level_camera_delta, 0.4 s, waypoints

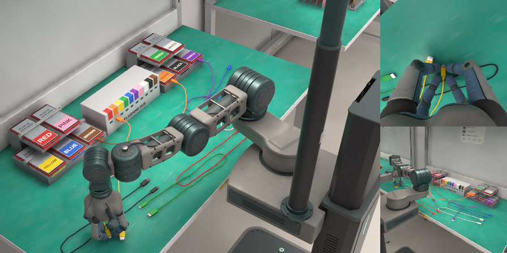R -239 1181 946, 0 100 0, -94 0 34, 24, tips 0 -22 157, 21 0 157, 0 21 157, -21 0 158. Base. Camera 1201, 0 64 77, 100 0 0

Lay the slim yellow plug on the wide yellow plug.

R502502501500500500500t500500500i500500501m500500500r500500500
